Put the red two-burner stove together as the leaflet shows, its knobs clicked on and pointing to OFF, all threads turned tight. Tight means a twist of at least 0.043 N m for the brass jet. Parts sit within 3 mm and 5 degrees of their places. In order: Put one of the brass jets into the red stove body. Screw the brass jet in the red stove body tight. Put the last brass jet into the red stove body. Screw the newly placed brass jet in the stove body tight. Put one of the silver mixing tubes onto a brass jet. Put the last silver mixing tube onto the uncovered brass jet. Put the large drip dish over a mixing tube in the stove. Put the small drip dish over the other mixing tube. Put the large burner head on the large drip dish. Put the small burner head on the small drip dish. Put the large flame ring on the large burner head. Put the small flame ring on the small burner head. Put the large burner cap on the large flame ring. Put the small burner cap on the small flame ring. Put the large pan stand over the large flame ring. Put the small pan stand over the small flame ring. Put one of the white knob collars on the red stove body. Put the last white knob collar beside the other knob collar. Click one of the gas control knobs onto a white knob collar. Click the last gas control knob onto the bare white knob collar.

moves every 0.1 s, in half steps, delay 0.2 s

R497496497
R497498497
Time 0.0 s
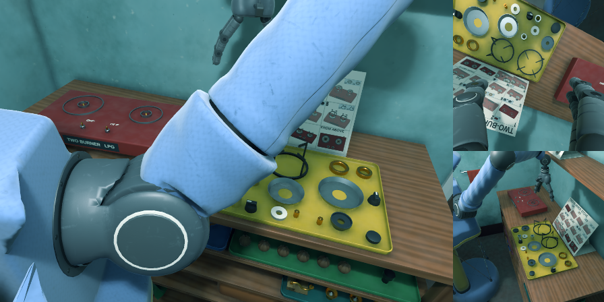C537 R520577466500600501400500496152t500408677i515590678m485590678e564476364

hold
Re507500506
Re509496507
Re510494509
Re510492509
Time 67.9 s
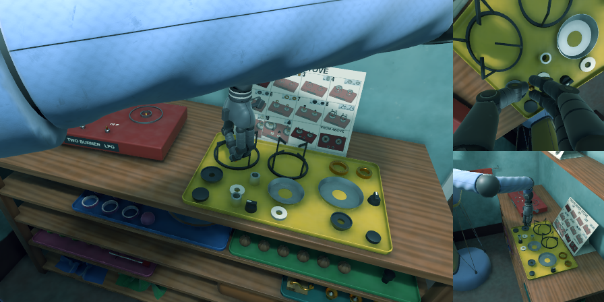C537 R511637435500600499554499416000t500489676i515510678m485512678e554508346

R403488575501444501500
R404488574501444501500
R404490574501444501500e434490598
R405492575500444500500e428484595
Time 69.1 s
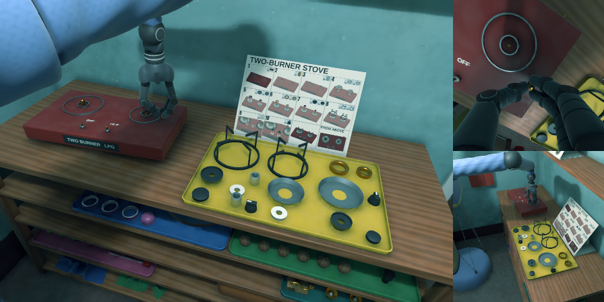C537 R449634485501600499596500528000t500489676i515510678m485512678e508501407

R455502531503474500500
R469500523501482501500
R479498516500488500500
R484500510501492499500
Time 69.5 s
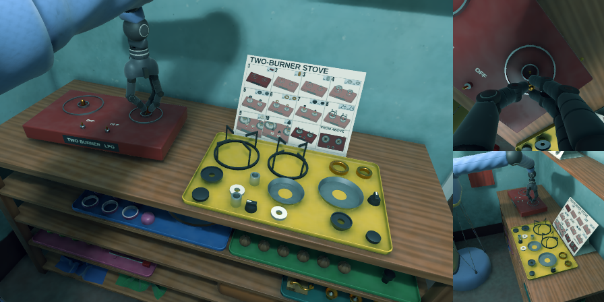C537 R436635496500600500585500552000t500489676i515510678m485512678e494500416

R489500506
R493498501
hold
hold
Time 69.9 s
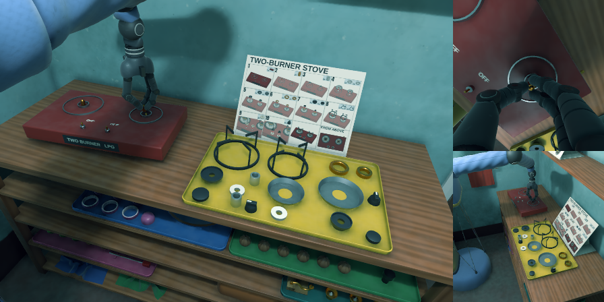C537 R433636499501600500582500558000t500489676i515510678m485512678e490500419

hold
R499498499500498500500
hold
R499496499500500500500
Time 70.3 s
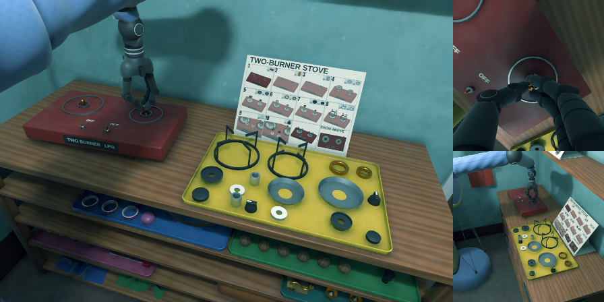C537 R433636499501600500582499558000t500489676i515510678m485512678e490500419

hold
hold
hold
R501508499
R506518500
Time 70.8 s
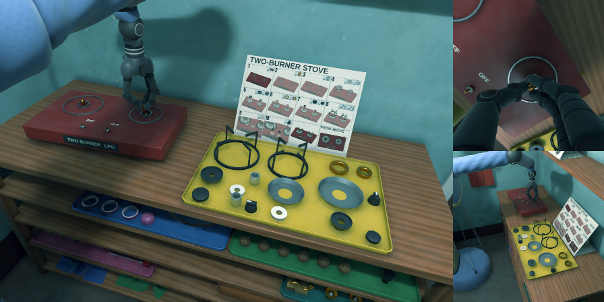C537 R433636499500600500581500558000t500489676i515510678m485512678e490500419

R504518501
R500514500
hold
Rt500503499m500496498
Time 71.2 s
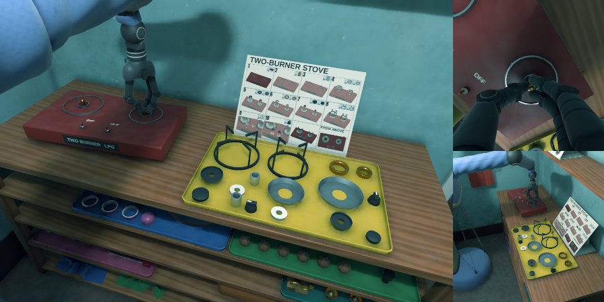C537 R434639499500600500581500558000t500490676i515509678m485511678e490502419

R499498499
hold
hold
R497498500500542500500
R496498504500586500500
